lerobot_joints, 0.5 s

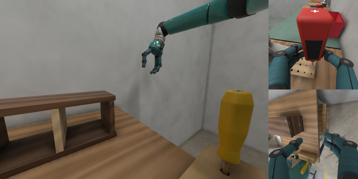R joints 130 91 -102 74 -47 89 -80, 530 -390 261, 2 42 -91, -2 -91 -42, 54, tips 0 -36 145, 12 35 147, -12 35 147. L joints 119 64 -118 69 -115 100 36, 577 555 174, -14 89 -44, 99 15 -1, 35, tips 0 26 145, 12 -26 146, -12 -26 146. Torso joints 407. Base. Camera 175 -53 215, 82 -56 -14, -57 -83 0
{"right_j1.pos": 129.9, "right_j2.pos": 90.8, "right_j3.pos": -101.8, "right_j4.pos": 73.6, "right_j5.pos": -46.8, "right_j6.pos": 89.2, "right_j7.pos": -80.0, "right_grip.pos": 43, "right_thumb_x.pos": 0.0, "right_thumb_y.pos": -36.1, "right_thumb_z.pos": 145.2, "right_index_x.pos": 11.5, "right_index_y.pos": 35.0, "right_index_z.pos": 146.5, "right_middle_x.pos": -11.5, "right_middle_y.pos": 34.8, "right_middle_z.pos": 146.6, "left_j1.pos": 119.0, "left_j2.pos": 64.3, "left_j3.pos": -118.5, "left_j4.pos": 69.1, "left_j5.pos": -114.5, "left_j6.pos": 100.0, "left_j7.pos": 35.6, "left_grip.pos": 28, "left_thumb_x.pos": 0.0, "left_thumb_y.pos": 26.1, "left_thumb_z.pos": 144.6, "left_index_x.pos": 11.5, "left_index_y.pos": -26.4, "left_index_z.pos": 146.1, "left_middle_x.pos": -11.5, "left_middle_y.pos": -25.9, "left_middle_z.pos": 146.2, "t1.pos": 406.7, "forward.pos": 0.0, "left.pos": 0.0, "turn_left.pos": 0.0}

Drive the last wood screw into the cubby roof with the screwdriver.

{"right_j1.pos": 129.9, "right_j2.pos": 90.8, "right_j3.pos": -101.8, "right_j4.pos": 73.6, "right_j5.pos": -46.8, "right_j6.pos": 89.3, "right_j7.pos": -80.0, "right_grip.pos": 43, "right_thumb_x.pos": 0.0, "right_thumb_y.pos": -36.4, "right_thumb_z.pos": 145.2, "right_index_x.pos": 11.5, "right_index_y.pos": 35.6, "right_index_z.pos": 146.7, "right_middle_x.pos": -11.5, "right_middle_y.pos": 35.2, "right_middle_z.pos": 146.7, "left_j1.pos": 121.7, "left_j2.pos": 65.8, "left_j3.pos": -118.3, "left_j4.pos": 70.3, "left_j5.pos": -114.7, "left_j6.pos": 101.7, "left_j7.pos": 33.6, "left_grip.pos": 16, "left_thumb_x.pos": 0.0, "left_thumb_y.pos": -9.1, "left_thumb_z.pos": 128.5, "left_index_x.pos": 11.5, "left_index_y.pos": 4.3, "left_index_z.pos": 133.3, "left_middle_x.pos": -11.5, "left_middle_y.pos": 4.9, "left_middle_z.pos": 133.3, "t1.pos": 406.7, "forward.pos": 0.0, "left.pos": 0.0, "turn_left.pos": 0.0}
